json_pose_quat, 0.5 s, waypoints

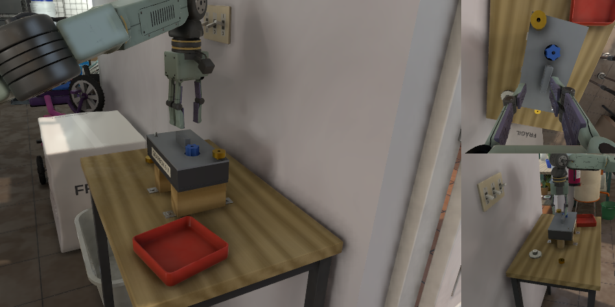R 757 -150 962, 0 1 -100, -100 3 0, 44. Camera 263 -825 1214, 63 67 -38, 74 -67 3
{"arm": {"position": [0.757, -0.150, 0.962], "rotation": [0.003, -0.695, 0.719, 0.000], "gripper": 0.044}}

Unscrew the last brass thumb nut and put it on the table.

{"arm": {"position": [0.752, -0.250, 0.951], "rotation": [0.001, -0.276, 0.961, -0.001]}}
